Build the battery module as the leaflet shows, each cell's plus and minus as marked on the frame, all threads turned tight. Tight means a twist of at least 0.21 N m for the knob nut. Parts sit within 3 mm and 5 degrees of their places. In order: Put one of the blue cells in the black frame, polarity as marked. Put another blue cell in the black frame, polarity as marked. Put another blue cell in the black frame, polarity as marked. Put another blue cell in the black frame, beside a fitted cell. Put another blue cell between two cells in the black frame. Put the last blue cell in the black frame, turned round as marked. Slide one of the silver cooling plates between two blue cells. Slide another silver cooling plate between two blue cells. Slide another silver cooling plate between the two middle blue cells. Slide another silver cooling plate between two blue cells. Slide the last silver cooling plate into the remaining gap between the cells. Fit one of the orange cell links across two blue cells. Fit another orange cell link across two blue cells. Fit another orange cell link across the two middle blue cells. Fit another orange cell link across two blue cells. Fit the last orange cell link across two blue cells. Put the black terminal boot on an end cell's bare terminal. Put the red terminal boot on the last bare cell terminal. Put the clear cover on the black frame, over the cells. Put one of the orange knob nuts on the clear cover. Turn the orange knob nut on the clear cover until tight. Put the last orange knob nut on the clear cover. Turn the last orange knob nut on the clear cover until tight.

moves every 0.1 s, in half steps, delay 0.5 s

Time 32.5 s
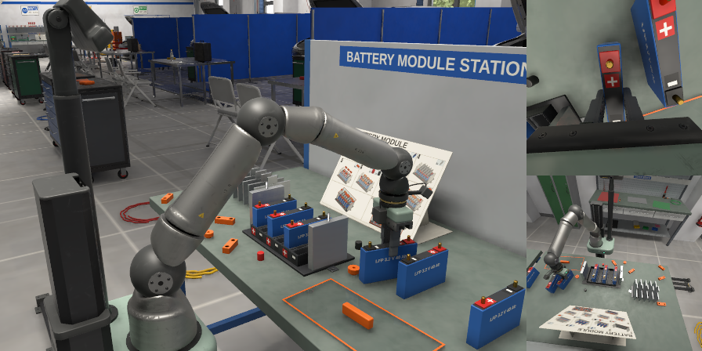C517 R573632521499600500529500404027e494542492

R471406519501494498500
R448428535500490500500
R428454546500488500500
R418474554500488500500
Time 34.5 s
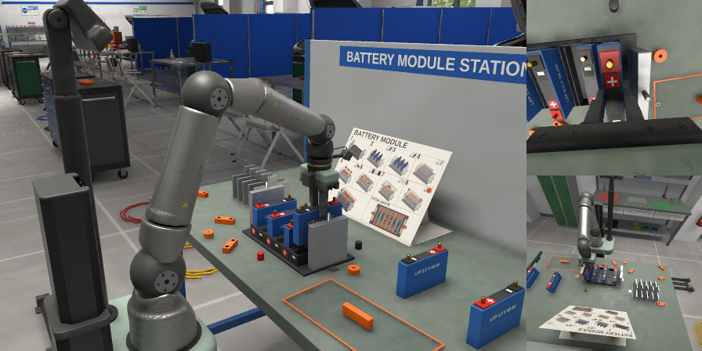C517 R531619548500600500552500414027e466529493

R500514500
R500518500
R500518500
R500526500
R500532500
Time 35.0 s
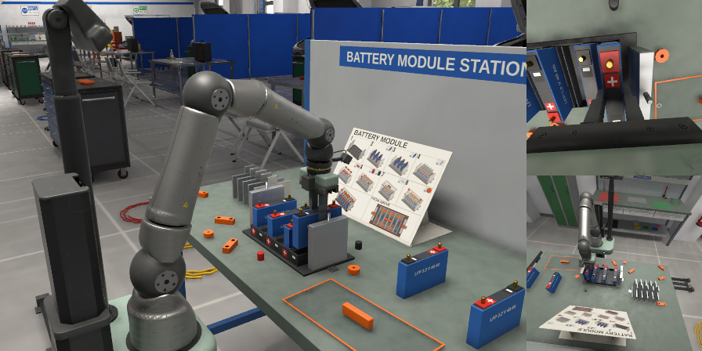C517 R531620548500600500552500414027e467529493

R498528499
R498518499
R500506500
hold
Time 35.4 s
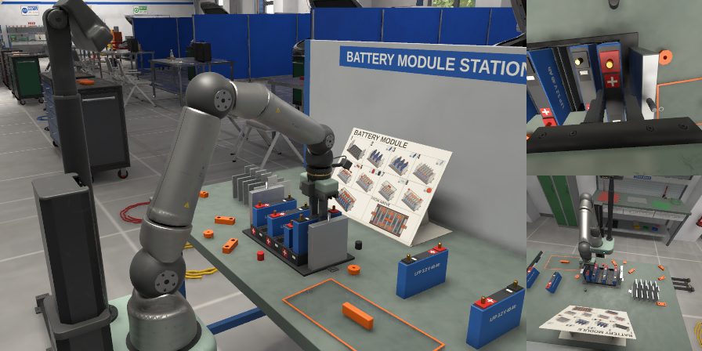C517 R531625548500600500552500414027e468530494

hold
R498500499500500500510
R498500499500500500507
hold
